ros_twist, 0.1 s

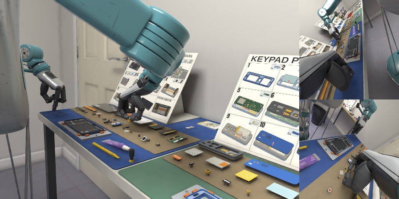R 440 -62 35, 0 1 -100, -21 98 1, 1, tips 18 34 107, 19 57 108, 6 43 69. L 285 213 42, 0 0 -100, -59 81 0, 0, tips 21 -44 80, 17 -48 124, 6 -44 75. Base. Camera 24 -680 252, 61 77 -19, 78 -62 4

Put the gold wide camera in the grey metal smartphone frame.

right_twist: {linear: {x: -0.144, y: 0.164, z: 0.003}, angular: {x: -0.01, y: -0.02, z: -0.22}}
right_gripper: {position: 0.000}
right_thumb: {thumb_x: 0.000, thumb_y: 0.000, thumb_z: 0.000}
right_index: {index_x: 0.000, index_y: 0.000, index_z: 0.000}
right_middle: {middle_x: 0.000, middle_y: 0.000, middle_z: 0.000}
left_twist: {linear: {x: 0.000, y: 0.000, z: 0.000}, angular: {x: 0.00, y: 0.00, z: 0.00}}
left_gripper: {position: 0.000}
left_thumb: {thumb_x: 0.000, thumb_y: 0.000, thumb_z: 0.000}
left_index: {index_x: 0.000, index_y: 0.000, index_z: 0.000}
left_middle: {middle_x: 0.000, middle_y: 0.000, middle_z: 0.000}
cmd_vel: {linear: {x: 0.000, y: 0.000}, angular: {z: 0.00}}
